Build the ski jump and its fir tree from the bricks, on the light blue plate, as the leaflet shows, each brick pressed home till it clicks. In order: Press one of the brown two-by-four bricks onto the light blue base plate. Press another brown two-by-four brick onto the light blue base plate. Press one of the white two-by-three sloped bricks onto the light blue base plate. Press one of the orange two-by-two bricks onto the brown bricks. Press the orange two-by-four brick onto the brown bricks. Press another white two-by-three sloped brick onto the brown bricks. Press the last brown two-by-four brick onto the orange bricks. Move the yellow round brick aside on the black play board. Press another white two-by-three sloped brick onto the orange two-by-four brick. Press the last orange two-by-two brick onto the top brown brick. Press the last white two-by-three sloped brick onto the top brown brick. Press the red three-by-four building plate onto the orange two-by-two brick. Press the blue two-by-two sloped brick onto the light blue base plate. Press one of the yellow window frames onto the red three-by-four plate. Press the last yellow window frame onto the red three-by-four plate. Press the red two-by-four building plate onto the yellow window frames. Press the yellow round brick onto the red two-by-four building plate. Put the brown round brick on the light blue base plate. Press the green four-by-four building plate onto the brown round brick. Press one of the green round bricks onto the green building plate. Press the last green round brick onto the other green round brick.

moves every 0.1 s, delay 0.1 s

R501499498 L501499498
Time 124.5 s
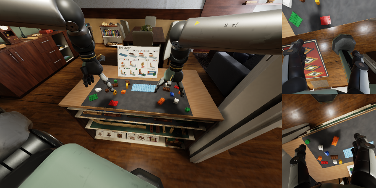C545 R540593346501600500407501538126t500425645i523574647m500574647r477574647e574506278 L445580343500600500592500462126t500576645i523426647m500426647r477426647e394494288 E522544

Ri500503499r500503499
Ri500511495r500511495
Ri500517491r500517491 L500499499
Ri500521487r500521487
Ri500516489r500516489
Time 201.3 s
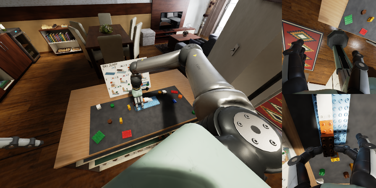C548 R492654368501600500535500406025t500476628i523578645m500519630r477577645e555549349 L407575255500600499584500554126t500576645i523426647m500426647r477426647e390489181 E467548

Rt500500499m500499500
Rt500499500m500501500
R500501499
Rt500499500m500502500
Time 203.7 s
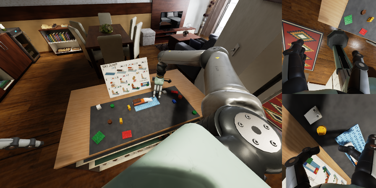C548 R543655400500600499475499403044t500468628i523601631m500530630r477602629e579551343 L407575254500600499584501554126t500576645i523426647m500426647r477426647e389489181 E467548

R517517510501505500500
R507509504501503500500
R502502500
hold
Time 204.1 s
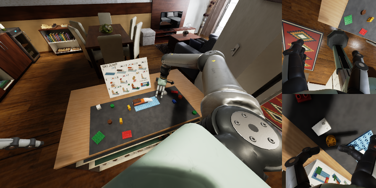C548 R547659402500600500472499404044t500468628i523602629m500530630r477602629e578554343 L407575254500600499584501554126t500576645i523426647m500426647r477426647e389489181 E467548

hold
hold
hold
R499498499e496497503
R498498498
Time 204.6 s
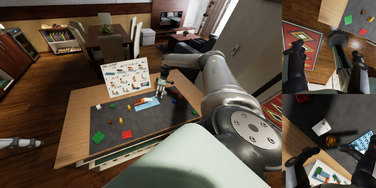C548 R547659402500600500472500404044t500468628i523602629m500530630r477602629e578553343 L407575254500600499584501554126t500576645i523426647m500426647r477426647e389489181 E467548

hold
R500499498
hold
hold
R500504496
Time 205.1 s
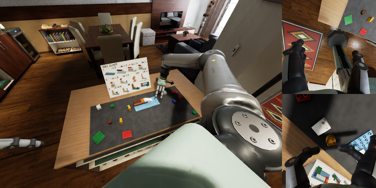C548 R546659402500600500472500404044t500468628i523602629m500530630r477602629e578553343 L407576254500600499584501554126t500576645i523426647m500426647r477426647e389489181 E467548

R501509494
R501514495500500499500
R500516497t500503500m500498500
R500513498t500507500m500495500
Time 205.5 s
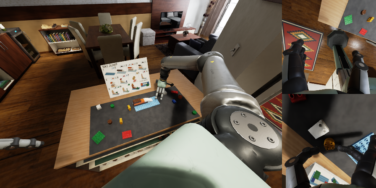C548 R546665401500600500472500404044t500468629i523602629m500529630r477602629e577556343 L407576254500600499584501554126t500576645i523426647m500426647r477426647e389489181 E467548

R500509498t500510500m500492500
Rt500512500m500490500
R500500499t500510500m500490500
R500499499t500501498i500499501m500493497r500498501
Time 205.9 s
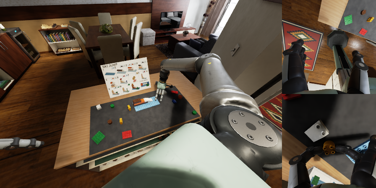C548 R547668401500600500472500404027t500478629i523602629m500523631r477602629e577557343 L407576254500600499584501554126t500576645i523426647m500426647r477426647e389489181 E467548

Rt500506495i500495504m500483490r500496504
Rt500513491i500494505m500474482r500494505
Ri500494505m500476484r500494505
R500497499t500517491i500494505m500474484r500494505
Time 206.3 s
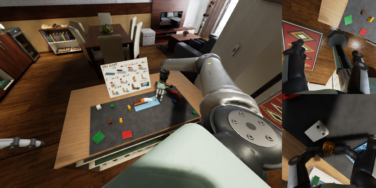C548 R546668400500600500472500404026t500477628i523597634m500520629r477598633e576557343 L407576255500600499584501554126t500576645i523426647m500426647r477426647e389489181 E467548

R500489499i500493505r500494505
R502480498i500493505r500494505
R508474494i500493504m500473484r500494504
R517473490i500493504
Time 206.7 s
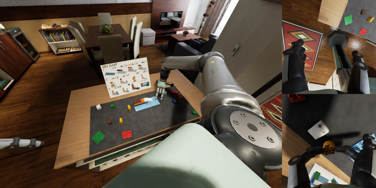C548 R548661400501600500472500404026t500477628i523589639m500521630r477592638e581554342 L407576254500600499584501554126t500576645i523426647m500426647r477426647e389489181 E467548

R531482483i500493504r500497502
R541496478i500493504r500496503
R537512480
R527522486i500496502r500498501
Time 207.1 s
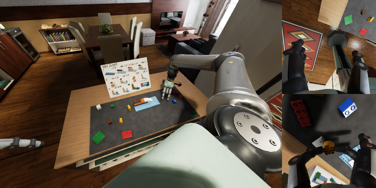C548 R563659392500600500472500404026t500477628i523581644m500520630r477587641e595553335 L407575255500600499584500554126t500576645i523426647m500426647r477426647e389489181 E467548

R513525492r500501499
R504522497
R499512499
Ri500498501
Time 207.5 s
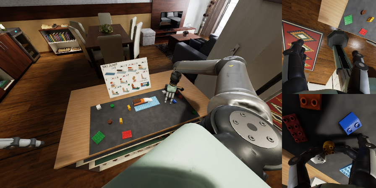C548 R567667390501600499472499404025t500477628i523580644m500520630r477584643e595556334 L407576255500600499584501554126t500576645i523426647m500426647r477426647e389489181 E467548

hold
hold
Rt500513494i500498501m500479488r500504498
Rt500504498i500499500m500492497r500501499
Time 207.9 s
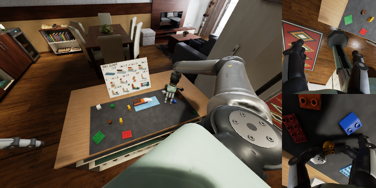C548 R566667391500600499472499404026t500477628i523580644m500520630r477584643e594556335 L407576255500600499584501554126t500576645i523426647m500426647r477426647e389489181 E467548

Rt500499500i500501500m500499500r500499500
Ri500501500m500501500r500499501
Rt500499500i500499500
R500500498i500499500m500501500
Rt500497500i500504498m500503500r500503499
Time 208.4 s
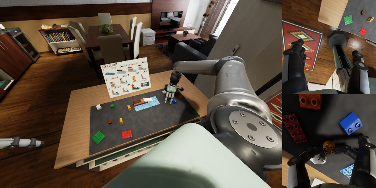C548 R566667391500600499472499404029t500475628i523580644m500523631r477585643e594556334 L407576255500600499584501554126t500576645i523426647m500426647r477426647e389489181 E467548

Rt500495500i500506497m500505500r500508495
Ri500513493r500512492
Rt500497501i500521485r500508494
Rt500499501i500518486m500501500r500510492
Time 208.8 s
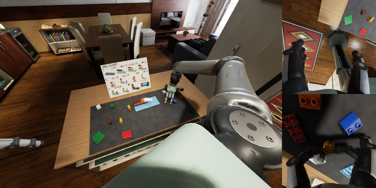C548 R566668390501600499472499404038t500471628i523593637m500527631r477594637e595556334 L407576255500600499584501554126t500576645i523426647m500426647r477426647e389489181 E467548

Ri500510492
R500497499i500503497r500506495
R500488499t500498500m500503500r500503497e501493500
R499479500501503500500r500502498
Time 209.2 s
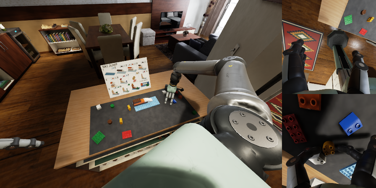C548 R567666390501600500472500404040t500471629i523602629m500528631r477601631e595554334 L407575255500600499584501554126t500576645i523426647m500426647r477426647e389489181 E467548

R496476505500513500500m500502500
R493479510499523500500
R491484514500530500500t500499500
R491490515500533500500
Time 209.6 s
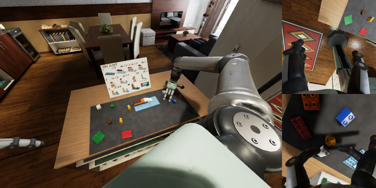C548 R564658394500600500450500414043t500469629i523602629m500530631r477602630e594552335 L407575255500600499584501554126t500576645i523426647m500426647r477426647e389489181 E467548

R490494515499534500500
R490496515499534501500
R491499513500532500500
R493501512500528500500
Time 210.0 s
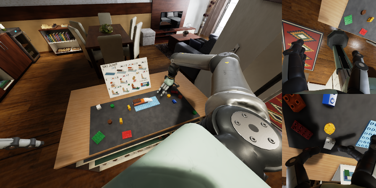C548 R560656401500600500411500455043t500469629i523602629m500530631r477602630e587554339 L407575255500600499584501554126t500576645i523426647m500426647r477426647e389489181 E467548

R494502509500522500500
R496503506500515500500
R498502502500508500500
hold
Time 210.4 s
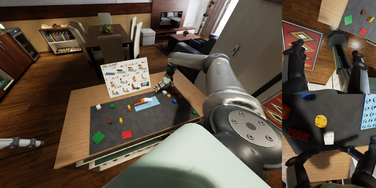C548 R558658405500600499402500478043t500469629i523602629m500530631r477602630e582556341 L407575254500600499584501554126t500576645i523426647m500426647r477426647e389489181 E467548

hold
hold
R499499499
R499502498
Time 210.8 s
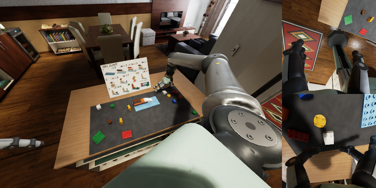C548 R558658405500600500402500478043t500469629i523602629m500530631r477602630e582556341 L407575254500600499584501554126t500576645i523426647m500426647r477426647e389489181 E467548

R500506495e499500501
R500511494501499500500
R500515495
R500515497t500505500m500496500
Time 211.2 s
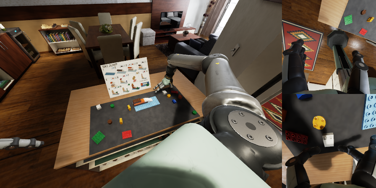C548 R558663403500600500403500477043t500469629i523602629m500530631r477602630e583557341 L407575254500600499584501554126t500576645i523426647m500426647r477426647e389489181 E467548

R500512498t500508500m500493500
R499506499t500511500m500490500
Rt500511500m500489500
Rm500495500
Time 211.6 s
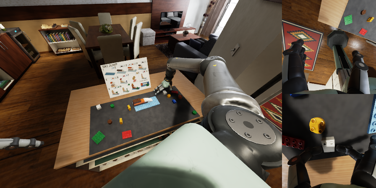C548 R558667403500600500403500477026t500478629i523602629m500521631r477602630e582559341 L407575254500600499584501554126t500576645i523426647m500426647r477426647e389489181 E467548

Rt500499500m500499500
R500500498t500501496i500498502m500488493r500498502
Rt500508493i500496504m500478486r500494505
R500499499t500514490i500494505m500472481
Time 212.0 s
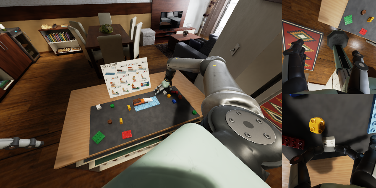C548 R558667403500600500403500477025t500477629i523602630m500520630r477601630e582559341 L407575255500600499584501554126t500576645i523426647m500426647r477426647e389489181 E467548

Ri500494505m500474484r500494505
R499493498500501500500t500519489i500494505m500473483r500494505
R496483496500503500500i500493505r500493505
R487474491500510500500i500493505r500493505
